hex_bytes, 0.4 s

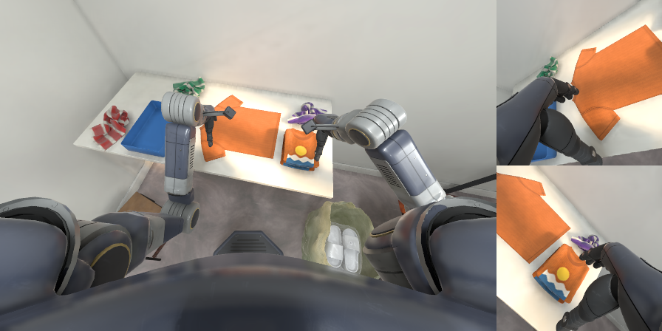R 211 437 319, 0 100 0, 0 0 100, 96, tips 15 -12 123, 21 106 124, 4 106 125, -13 107 122, -28 104 102. L -133 476 398, 0 100 0, 0 0 -100, 96, tips 15 12 123, 21 -106 124, 4 -106 125, -13 -107 122, -28 -104 102. Base. Head 0 62. Camera 750, 0 88 47, 100 0 0

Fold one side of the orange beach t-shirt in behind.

8078007FA8008008000008008008008008008008008008008008008008008008007FB800800800800800000800800800800800800800800800800800800800800800D4CA4A6EE800800
